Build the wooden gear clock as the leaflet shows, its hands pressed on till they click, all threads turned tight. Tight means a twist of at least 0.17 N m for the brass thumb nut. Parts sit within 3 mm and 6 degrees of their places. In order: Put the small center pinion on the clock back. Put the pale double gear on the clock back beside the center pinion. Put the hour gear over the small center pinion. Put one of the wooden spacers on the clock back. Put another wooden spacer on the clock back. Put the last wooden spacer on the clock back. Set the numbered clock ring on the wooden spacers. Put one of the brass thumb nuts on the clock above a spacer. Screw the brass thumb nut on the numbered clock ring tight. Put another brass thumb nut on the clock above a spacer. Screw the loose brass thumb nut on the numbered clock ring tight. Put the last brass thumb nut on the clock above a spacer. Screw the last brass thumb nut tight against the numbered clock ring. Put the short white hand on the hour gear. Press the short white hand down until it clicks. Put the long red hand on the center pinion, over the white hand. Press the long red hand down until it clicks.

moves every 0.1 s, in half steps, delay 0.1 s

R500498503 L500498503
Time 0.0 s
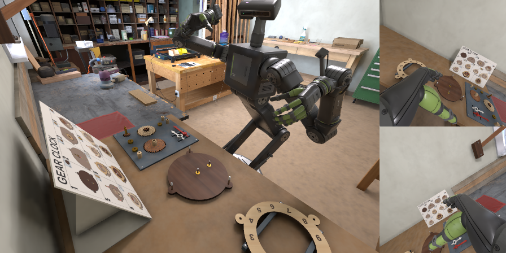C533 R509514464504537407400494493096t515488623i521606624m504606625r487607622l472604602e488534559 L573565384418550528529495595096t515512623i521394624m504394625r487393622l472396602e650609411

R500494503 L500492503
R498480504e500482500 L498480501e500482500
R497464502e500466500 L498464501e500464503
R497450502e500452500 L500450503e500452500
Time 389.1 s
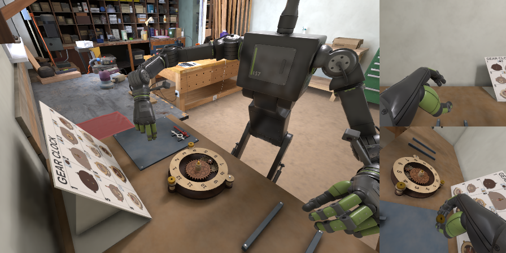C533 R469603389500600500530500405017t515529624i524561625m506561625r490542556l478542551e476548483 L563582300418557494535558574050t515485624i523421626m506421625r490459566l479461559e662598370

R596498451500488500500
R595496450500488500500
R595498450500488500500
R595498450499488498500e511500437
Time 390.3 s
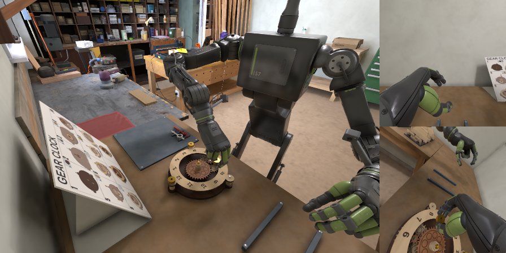C533 R529603355500600500556500417017t515529624i524561625m506561625r490542556l478542551e489550443 L563582300418557494535558574050t515485624i523421626m506421625r490459566l479461559e662598370

R537526483500486500500
R514524495499488498500
R501514502
R501504504
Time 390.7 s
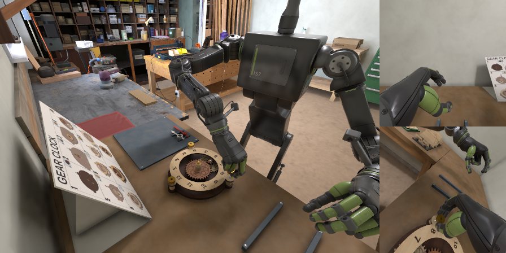C533 R536609351500600500563500423017t515529624i524561625m506561625r490542556l478542551e493554438 L563582300418557494535558574050t515485624i523421626m506421625r490459566l479461559e662598370

R501498504498498501500
hold
R500498503500500500500
hold
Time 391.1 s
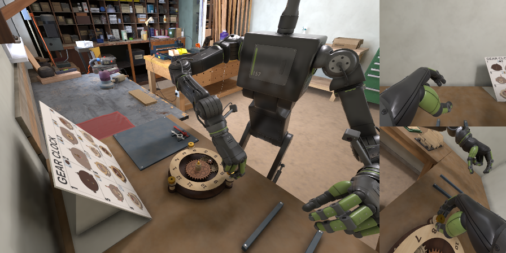C533 R536609351500600500564500423017t515529624i524561625m506561625r490542556l478542551e493554438 L563582300418557494535558574050t515485624i523421626m506421625r490459566l479461559e662598370

R500500500
R500504500
R500506500
R501504502
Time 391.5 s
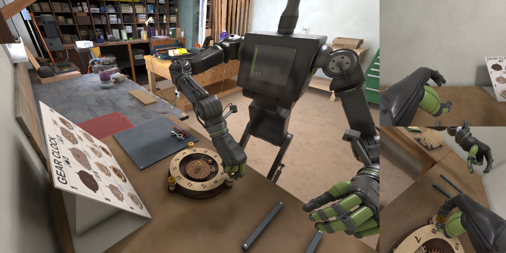C533 R536610351500600500564500423017t515529624i524561625m506561625r490542556l478542551e493555438 L563582300418557494535558574050t515485624i523421626m506421625r490459566l479461559e662598370

R501502502
hold
hold
hold
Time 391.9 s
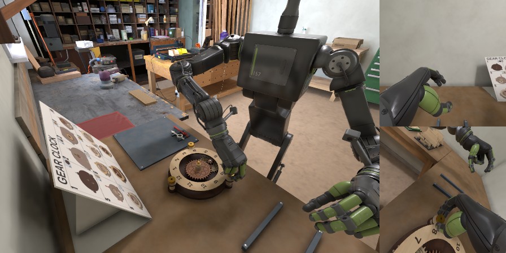C533 R536611350500600500564500423017t515529624i524561625m506561625r490542556l478542551e494555438 L563582300418557494535558574050t515485624i523421626m506421625r490459566l479461559e662598370

hold
hold
R498496504
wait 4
R501500504
R501502504
R501504504
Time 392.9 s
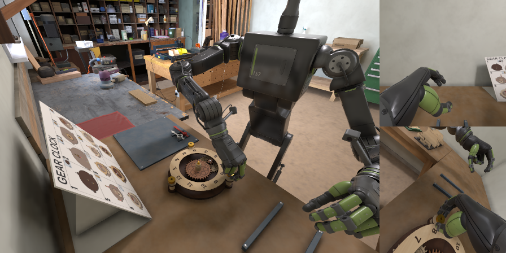C533 R536611351500600500564500423017t515529624i524561625m506561625r490542556l478542551e493555438 L563582300418557494535558574050t515485624i523421626m506421625r490459566l479461559e662598370

R500504503i498490497
R500504503
R500502503
hold
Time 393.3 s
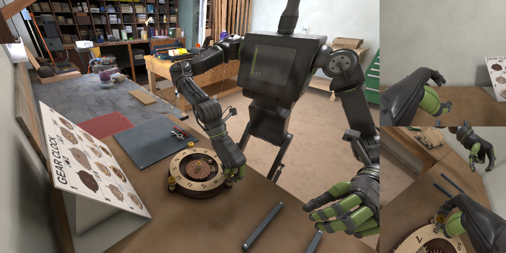C533 R536612351500600500564500423017t515529624i524561625m506561625r490542556l478542551e494556438 L563582300418557494535558574050t515485624i523421626m506421625r490459566l479461559e662598370

hold
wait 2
R500496503
R502496503501500502500
R502498503
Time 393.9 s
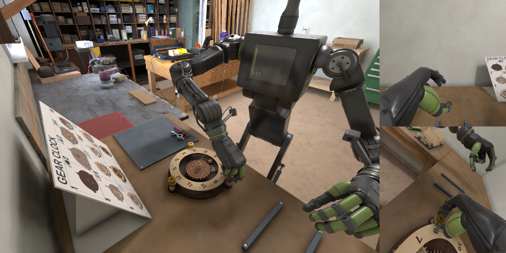C533 R536613351500600500564500423017t515529624i524561626m506561625r490542556l478542551e494556438 L563582300418557494535558574050t515485624i523421626m506421625r490459566l479461559e662598370

R500500503
hold
R501500504
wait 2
R500500503500522500500
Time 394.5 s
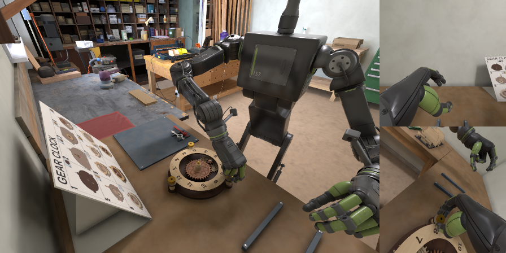C533 R536613351500600500564501423017t515529624i524561626m506561625r490542556l478542551e494556438 L563582300418557494535558574050t515485624i523421626m506421625r490459566l479461559e662598370

R500500503500544500500
R499500506500562500500e494508512
R499500506501572502500e503528510
R498500504501580502500
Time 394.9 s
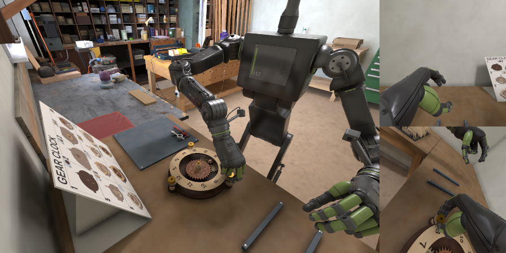C533 R536613351500600501535501406017t514530624i524561626m506562625r490542556l478542551e493557440 L564582300418557494535558574050t515485624i523421626m506421625r490459566l479461559e662598370

R498500504498588501500t504516495i498489496
R499500506498594501500
R499500506501600502500
R499500506501606502500
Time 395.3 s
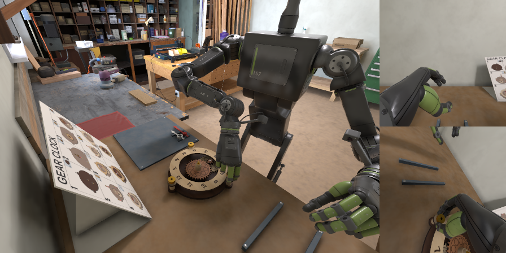C533 R536613351500600500471500404017t515530624i524561626m506562625r490542556l478542551e499563436 L563582300418557494535558574050t515485624i523421626m506421625r490459566l479461559e662598370

R499500506501608502500e572518439
R501500504501604502500e575502437
R502500506501598502500e570478436
R502500506501588502500e564466442
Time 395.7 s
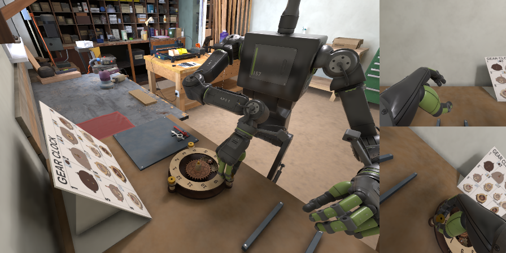C533 R536613351500600500413500452017t516530624i524561625m506561625r490542556l478542551e513564423 L564582300418557494535558574050t515485624i523421626m506421625r490459566l479461559e662598370

R502500506501572502500e555468454
R502500506501550502500t501510498i498493498m500496499e542476469
R501500504502524499500t500502500i500499500m500499500
R501500504502508499500t500498500i500502500m500502500
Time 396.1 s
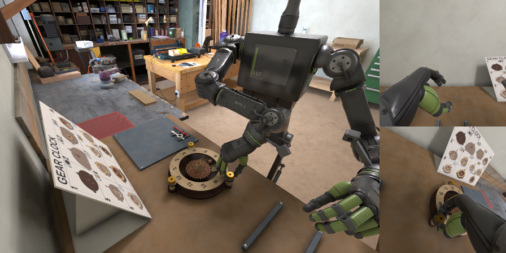C533 R536613351499600500400499496018t516529624i524561626m506562625r490542556l478542551e521558417 L563582300418557494535558574050t515485624i523421626m506421625r490459566l479461559e662598370

Rt500497500i500504500m500504500
R501500504t500494500i500509500m500508500r500499501l500499501
Rt499494500i499509499m500507500r500497503l500498504
Rt499497500i499505500r500499506l500499503
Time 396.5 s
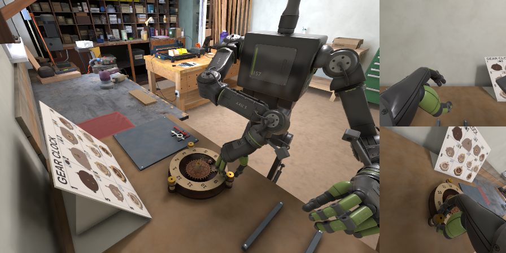C533 R536613351499600501400499498029t516524624i525569626m507568625r490542557l478541552e521559417 L563582300418557494535558574050t515485624i523421626m506421625r490459566l479461559e662598370

Ri499501500r500499505l501498503
Ri500499500l501499504
Rr500500502
Rr500500502l500501503
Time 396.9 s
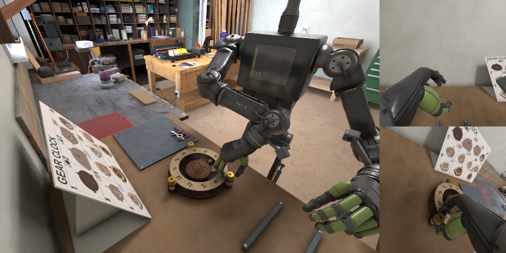C533 R536613351499600501400499497034t515522624i524571625m507571625r490540563l479539557e521559417 L563582300418557494535558574050t515485624i523421626m506421625r490459566l479461559e662598370

Rr500500502l500500502
Rr500500502
hold
hold
Rr500500501
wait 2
R502498499
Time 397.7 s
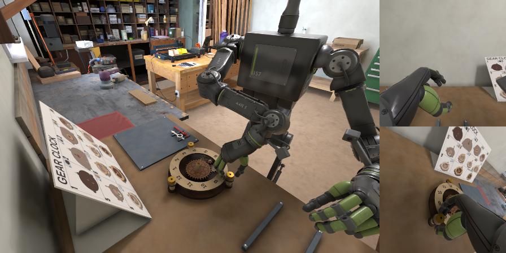C533 R536613351499600501400499497034t515522624i524571625m507571625r490540566l478539560e521559417 L563582300418557494535558574050t515485624i523421626m506421625r490459566l479461559e662598370

R503498498500496500500
R502498499500478500500
R500498503499456498500
R498498504499436498500
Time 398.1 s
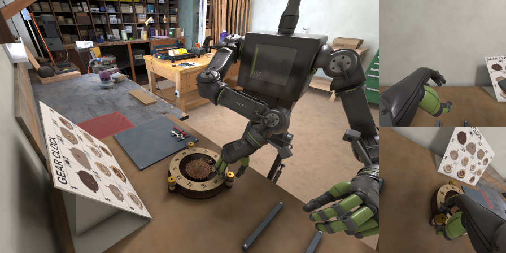C533 R537613350500600501402500481034t515522624i524571625m506571625r490540566l478539560e518558418 L564582300418557494535558574050t515485624i523421626m506421625r490459566l479461559e662598370

R498496504499420498500e433478534
R498496504500408500500
R501498504500400500500
R501498504499398498500e433480554
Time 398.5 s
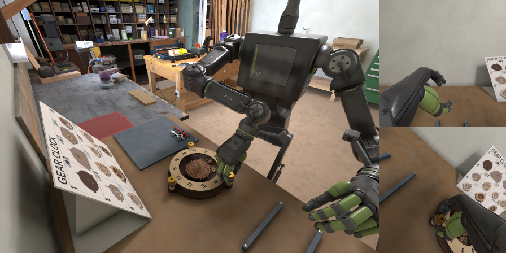C533 R537613351499600501434500425034t515522624i524571625m506571625r490540566l478539560e503554427 L563582300418557494535558574050t515485624i523421626m506421625r490459566l479461559e662598370

R500498503499396498500
R500496503500398497500
R500498503500402497500e467464529
R498496501499416498500
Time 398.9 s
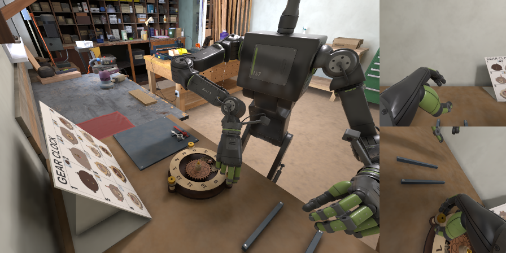C533 R537614351499600501503501400034t515522624i524571625m506571625r490540566l478539560e493548436 L563582300418557494535558574050t515485624i523421626m506421625r490459566l479461559e662598370

R497496500499428498500
R498496501499434498500
R497496500499436498500
R500496500499434498500
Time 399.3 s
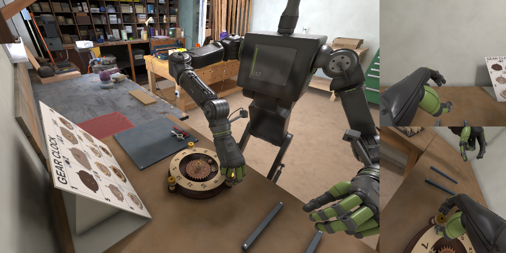C533 R536613350499600501551501414034t515522624i524571625m506571625r490540566l478539560e492547437 L563582300418557494535558574050t515485624i523421626m506421625r490459566l479461559e662598370

R503496500499432498500e525552484
R501498502499426498500
R500500503500418500500
R500498503500422500500
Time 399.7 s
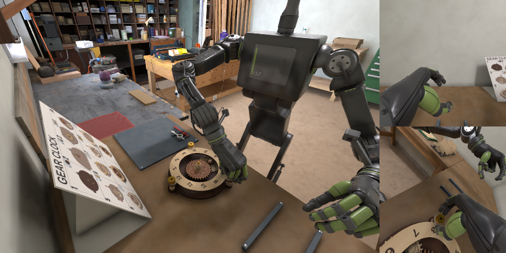C533 R536613350500600501584501445034t515522624i524571625m506571625r490540566l478539560e496554434 L563582300418557494535558574050t515485624i523421626m506421625r490459566l479461559e662598370

R502496503499434498500
R501496504497458500500
R500498503498482501500
R498498504
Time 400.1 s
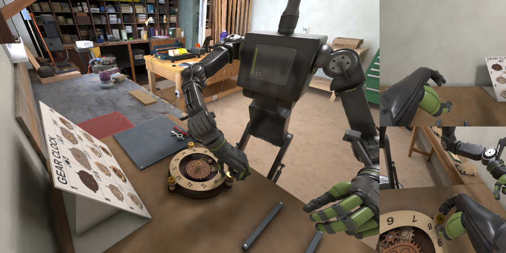C533 R536613350500600500599500483034t515522624i524571625m506571625r490540566l478539560e507556425 L564582300418557494535558574050t515485624i523421626m506421625r490459566l479461559e662598370

hold
hold
hold
hold
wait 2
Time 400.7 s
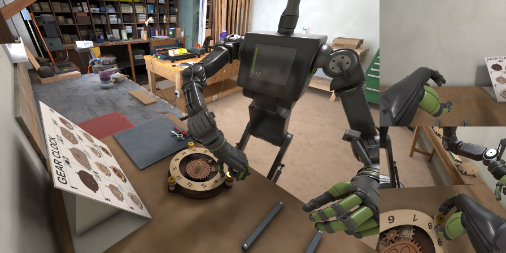C533 R536613350500600500599500483034t515522624i524571625m506571625r490540566l478539560e507556425 L563582300418557494535558574050t515485624i523421626m506421625r490459566l479461559e662598370

hold
R498494504
R498494507t500505500i500495500m500496500
R498494507
Rt500505500i500495500m500496500
Rt500505500i500495500m500496500
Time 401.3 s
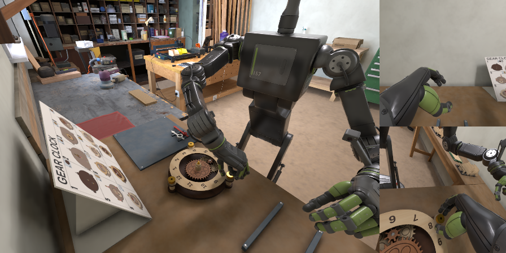C533 R536613351500600500599500483025t515526624i524567625m506567625r490540566l478539560e506555425 L563582300418557494535558574050t515485624i523421626m506421625r490459566l479461559e662598370

Rt500504500i500495500m500496500
Rt500504500i500497500m500496500
Rt500503499m500499500
Rt500510497i499495498m500497498r500501498l501501498
Rt501516495i498492497m499494497r500500497
Rt501517495i498491497m499493497r500500497l501500497
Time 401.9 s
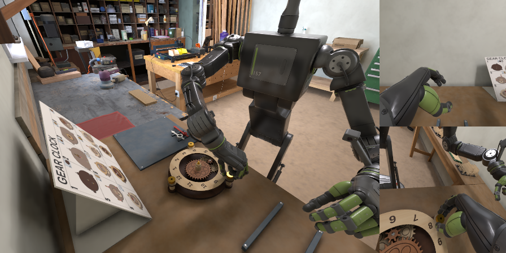C533 R536613351500600500599500483018t515530624i524563625m506564625r490540565l479539558e506555425 L563582300418557494535558574050t515485624i523421626m506421625r490459566l479461559e662598370

Rm500493498r500500497l500500498
Rr500500497l500500498
Rr500500497l501500498
Rr500500497l501501498
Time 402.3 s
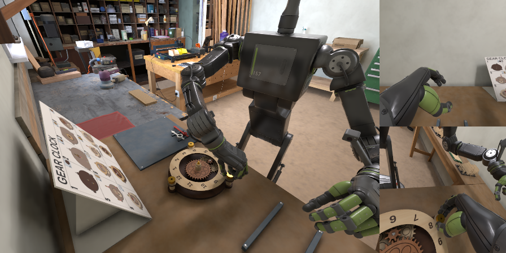C533 R536613351500600500598500483017t516531624i524563625m506563625r490540561l479540556e506555425 L563582300418557494535558574050t515485624i523421626m506421625r490459566l479461559e662598370

hold
R500498503500502500500r500501497l500500498
R501498504500520500500
R501498504500542500500l500500498
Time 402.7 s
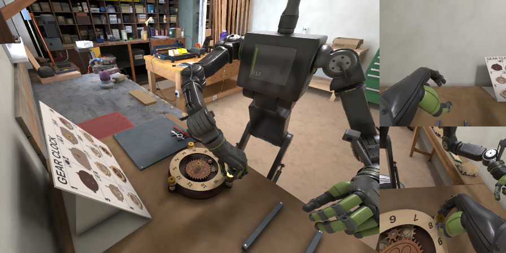C533 R536613351500600501598500481017t515531624i524563625m506563625r490541558l479540553e505556427 L563582300418557494535558574050t515485624i523421626m506421625r490459566l479461559e662598370

R501498504498566501500
R501498504498580501500m499493497r499501499l500501499e446488552
R501498504500580500500
R501498504502576499500
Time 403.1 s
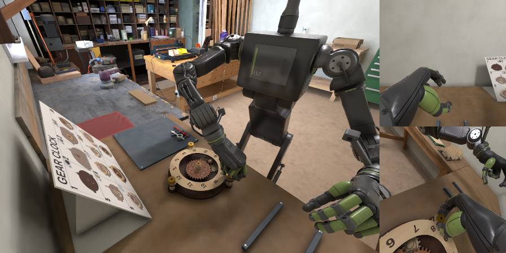C533 R536613351499600500577501436017t514531624i524563625m506564625r490541557l479541551e494554437 L563582300418557494535558574050t515485624i523421626m506421625r490459566l479461559e662598370

R502500503500572500500t503516495r500502499l500501499e481486519
R502500503500572500500e493520518
R501498504500574500500e506544511
R500498503500578500500
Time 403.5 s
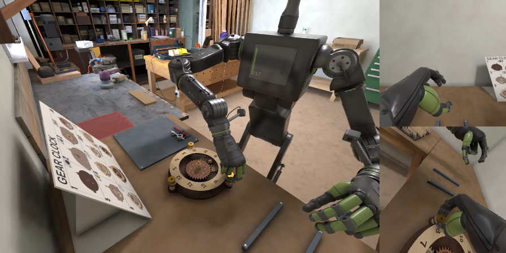C533 R536613351499600500535500406017t513531624i524563625m506564625r490543556l478542550e492556440 L563582300418557494535558574050t515485624i523421626m506421625r490459566l479461559e662598370

R501500502500586500500
R501498502500594500500
R501498502500600500500t505515495m500492497
R500498500501604502500
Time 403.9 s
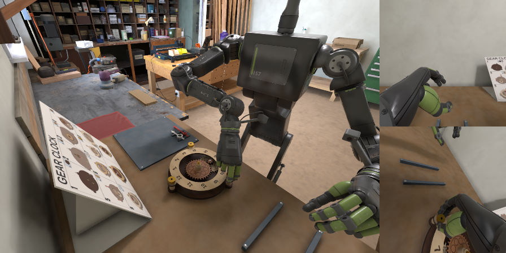C533 R537613351500600500472500404017t513531624i524563625m506564625r490543556l478542550e499562436 L563582300418557494535558574050t515485624i523421626m506421625r490459566l479461559e662598370

R500498500501606502500e572518439
R501498502501604502500e576498434
R501498502501598502500e571476435
R501498502501588502500e567470443
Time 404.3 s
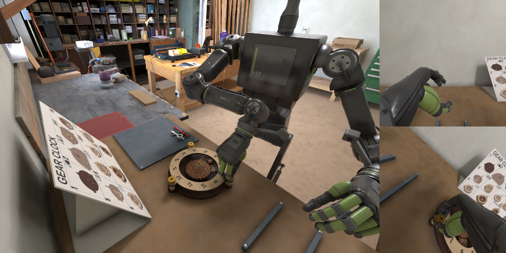C533 R537613351500600500414500450017t515531624i524563625m506563625r490543556l478542550e513563423 L563582300418557494535558574050t515485624i523421626m506421625r490459566l479461559e662598370

R501498502503572500500e558472454
R501498502503556500500t502512497i499494498m500495498e550472463
R500498503502534499500t501503499i500498499m500498499
R500498503500516500500t500499500i500501500m500501500
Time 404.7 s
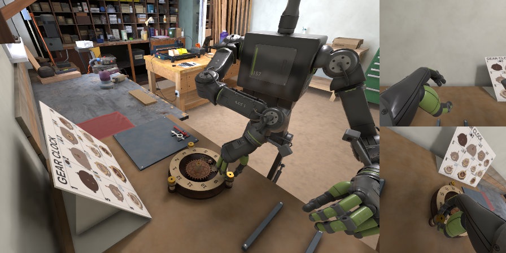C533 R537612350499600500400499495017t514531624i524562625m506564625r490543556l478542550e522558416 L563582300418557494535558574050t515485624i523421626m506421625r490459566l479461559e662598370

R500498503500504500500t501497500i500504500m500503500
R502500503502492499500t501495500i500506500m500505500
R501500504502472499500t501494500i500506500m500506500r500499502l500499501
R499498506500452500500t500496500m500503500r500498506l501498505
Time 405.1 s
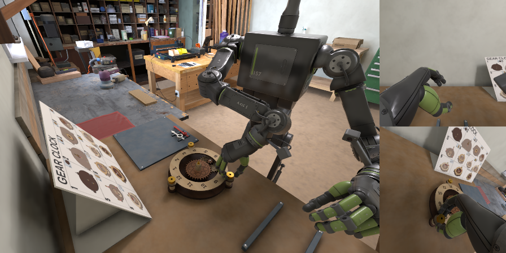C533 R537613350500600500400500494026t515526624i524567625m506568625r490543556l478542550e520558417 L563582300418557494535558574050t515485624i523421626m506421625r490459566l479461559e662598370

R499496506500434500500t500499500r500498504l501497505e445484526
R499498506500418500500r500498506l501499506
R499498506500408497500r500499505
R499498506500402497500e428480554
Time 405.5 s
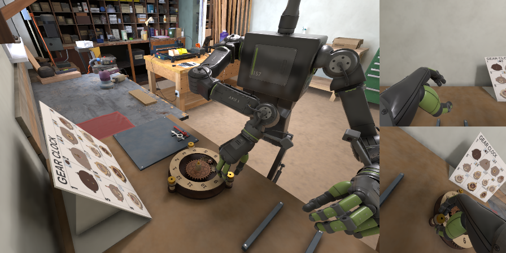C533 R537613351499600501417500444031t515524624i524570625m506570625r490540563l479539557e506555425 L563582300418557494535558574050t515485624i523421626m506421625r490459566l479461559e662598370

R498498504499398498500r500500502l500500502
R500498503499396498500e442476553
R500498503499400498500
R500496503500402497500e469464528
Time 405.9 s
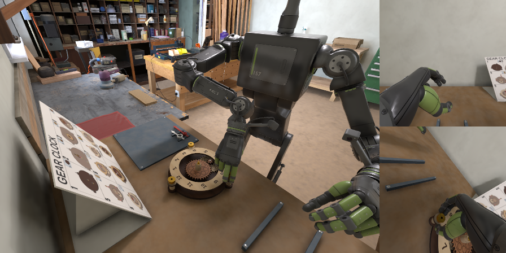C533 R537613351499600501477501403031t515524624i524570625m506570625r490540566l479539559e494550435 L563582300418557494535558574050t515485624i523421626m506421625r490459566l479461559e662598370

R498498504500414497500m501500500
R497494500499430498500
R498496501499436498500
R497496500499436498500
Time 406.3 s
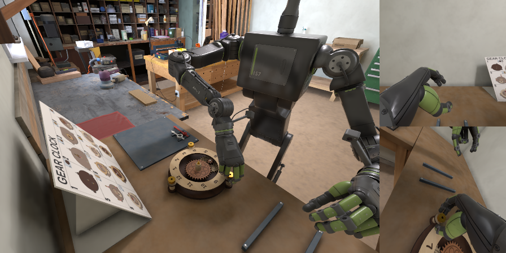C533 R536613351499600501536501407031t515524624i524570625m507570625r490540566l479539560e492545438 L563582300418557494535558574050t515485624i523421626m506421625r490459566l479461559e662598370

R498498501499436498500
R501496502499434498500
R501496502499426498500t500502500m500499500e536546471
R500498503500418500500t501508498i500497499m499497499r500500499l500500498
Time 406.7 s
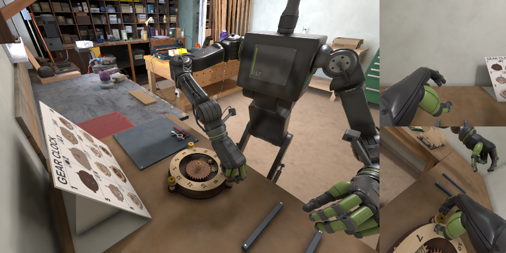C533 R536613351500600501575501433031t515524624i524570625m507570625r490540566l479539560e496553435 L563582300418557494535558574050t515485624i523421626m506421625r490459566l479461559e662598370

R500500503500422500500t500504500i500496500m500496500r500500501l501500500
R501496502497436500500t500502501m500496501r500500501l500500501
R500496503497456500500t499496501i500498501m500497501l500500501
R498498504498478501500i500497500m500495500
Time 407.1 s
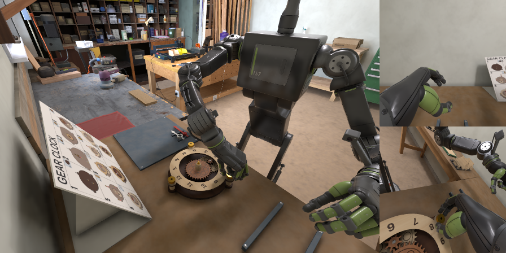C533 R536613351500600500598500479023t515528624i524566625m506566625r490540566l479539560e506555425 L563582300418557494535558574050t515485624i523421626m506421625r490459566l479461559e662598370

Ri500496500m500495500
R498498504501502502500t500499500i500495500m500499500
R498498504500504500500i500495500
Rt501505499i499499499m500497498r500500499
